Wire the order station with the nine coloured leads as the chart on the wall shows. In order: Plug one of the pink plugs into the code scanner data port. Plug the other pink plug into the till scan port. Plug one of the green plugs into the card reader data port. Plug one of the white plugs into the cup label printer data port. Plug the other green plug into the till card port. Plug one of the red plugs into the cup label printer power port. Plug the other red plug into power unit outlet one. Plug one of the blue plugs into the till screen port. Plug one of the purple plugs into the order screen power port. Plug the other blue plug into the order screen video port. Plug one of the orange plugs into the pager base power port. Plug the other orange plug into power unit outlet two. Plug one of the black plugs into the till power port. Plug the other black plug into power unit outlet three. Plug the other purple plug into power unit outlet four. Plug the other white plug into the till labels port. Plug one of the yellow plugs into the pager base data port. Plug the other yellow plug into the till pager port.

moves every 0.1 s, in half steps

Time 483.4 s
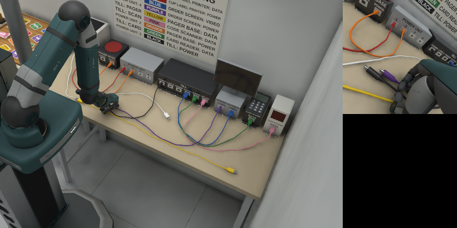C547 R452797525493599507570500572000t517536606i519556608m507543574e437657496

Rt500503500i500495500
Rt500503500i500495500
Ri501495500
Rt500503500i501495499
Rt500504500i500500499
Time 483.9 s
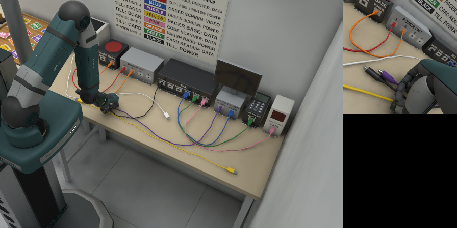C547 R452797525493599507570500572000t518538607i519552608m507543574e437657496

Rt500502499i500498499
Rt501505497i501494497m500500498
Rt501507495i502491495m500500497
Rt501508495i502491495m500500497
Rm500500497
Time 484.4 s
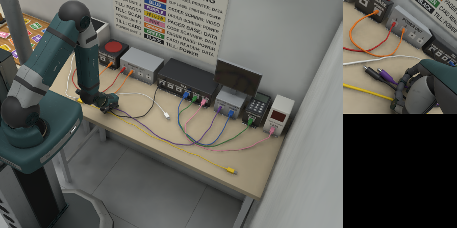C547 R452797525493599507570500572000t518539606i520551607m507543571e437657496

Rm500500497
Rm500500497
Rm500500497
Rm500500497
R501502497m500500497
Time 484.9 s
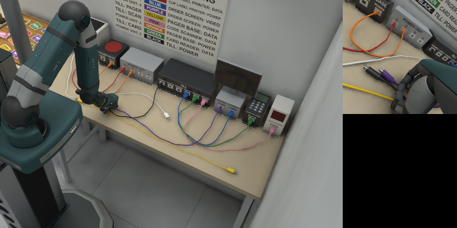C547 R452797525493599507570500572000t518538606i519551607m507544567e437657496

R501488496497502503500m500500497
R500474494492502507500m500500497
R501476491483502512500t500507497i501493497m500501498
R500484489476502517500t500504498i501496498m500501498
R503490490473502520500
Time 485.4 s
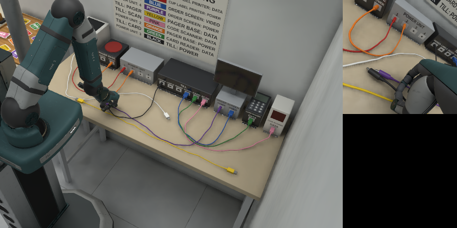C547 R451793523482598494570517569000t518538606i519551608m507544563e434650491

R503492490471502521500t500506497i501495497
R502496489471502521500i501494497
R502496489471502521500
R503496486471500521500t500505498i501495498
R501498480473498520500t500506497i501495497
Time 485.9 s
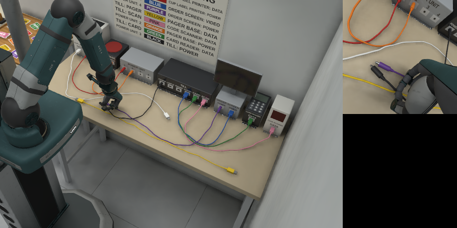C547 R451791518464588470564547560000t518538607i520551608m507545563e434649489

R499500473475494518500t500505497
R498500465478488516500i500496497
R497504463488486509500m500500501
R497506469497486503500t500505498
R498504482498490501500
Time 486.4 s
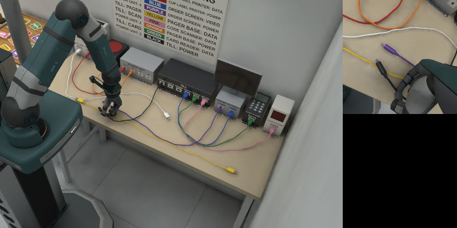C547 R450792510460580455554560559000t518538606i519551608m507545563e437651488

R499502492
hold
hold
hold
Rt500504498i501496498
Rt499497502i499503502m500500502
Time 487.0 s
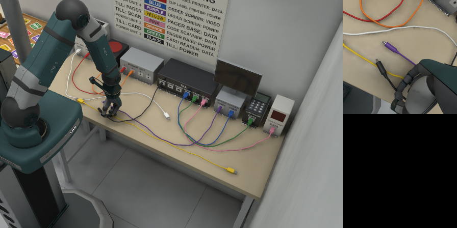C547 R450792509460580454552561560000t518538607i519552608m507545563e437651488

Rt498484507i497519507m500500504
Rt496476508i496527508m499500507
Rt496476506i497528505m499499505
Rt499484503i498524503m500500506
R501504502500500500500i499523501m500499505
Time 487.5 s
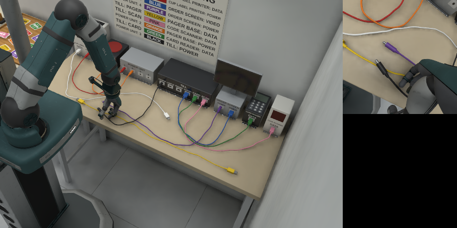C547 R450791509461580455553560560030t514513615i516572615m506544571e437650488

Rt500497501i499523501
Rt499499500i499523500
Ri499524500
Rt501500500i499525500
Ri499526500
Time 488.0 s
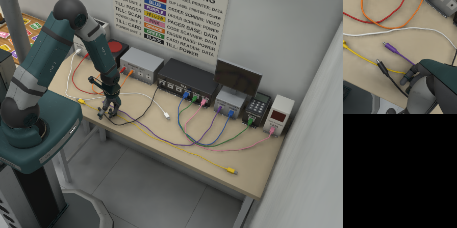C547 R450791509461581455553559561035t514510616i516577615m506543574e436649487

Ri498527500
R501510502i498528500
R487508498497498503500i498529499
R473504495497494503500i498530499
R461496493497492503500i499529499
